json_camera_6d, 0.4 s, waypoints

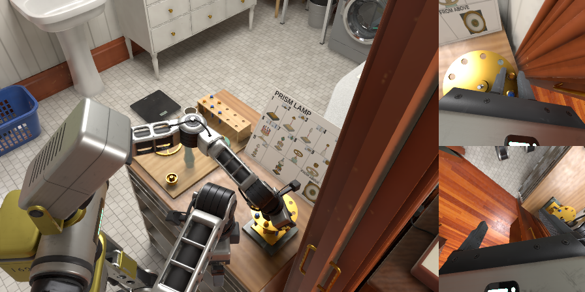R -5 238 792, 0 66 75, -5 -75 66, 110. L 217 227 1117, 52 47 71, 22 73 -64, 25. Base. Camera 1151, 0 -66 -75
{"right": {"position": [-0.005, 0.238, 0.792], "rotation": [-0.999, 0.043, -0.032, -0.053, -0.751, 0.658], "gripper": 0.110}, "left": {"position": [0.217, 0.227, 1.117], "rotation": [0.824, -0.492, -0.282, 0.218, 0.734, -0.644], "gripper": 0.025}, "base": [0.000, 0.000, 0.000]}

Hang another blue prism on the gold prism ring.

{"right": {"position": [-0.005, 0.238, 0.792], "rotation": [-0.999, 0.043, -0.032, -0.053, -0.751, 0.658], "gripper": 0.110}, "left": {"position": [0.216, 0.218, 1.110], "rotation": [0.825, -0.489, -0.284, 0.214, 0.735, -0.644], "gripper": 0.025}, "base": [0.000, 0.000, 0.000]}
